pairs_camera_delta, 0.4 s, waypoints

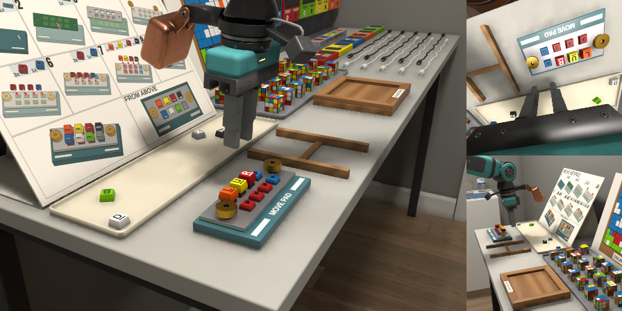R 7 -28 623, -7 90 44, -52 34 -78, 24. Camera 293, -1 -92 -40

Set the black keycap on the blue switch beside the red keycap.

position x=-30 y=-52 z=+161 rotation rx=+9.2 ry=+4.9 rz=+15.2
